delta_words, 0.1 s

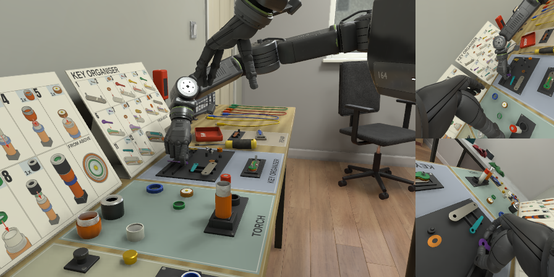R -66 297 814, 0 100 0, -12 0 -99, 8, tips 15 24 91, 15 51 92, 6 37 57, -8 34 52, -18 33 47. L 40 65 611, 0 100 0, 80 0 -59, 81, tips 13 10 103, 18 -89 104, 3 -90 105, -11 -90 102, -24 -88 86. Base. Camera 307, 0 27 96, 100 1 0

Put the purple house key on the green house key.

R right 0 close 8t500504499i501496498m500500500r500500499l500500499 L right 0 B500500500
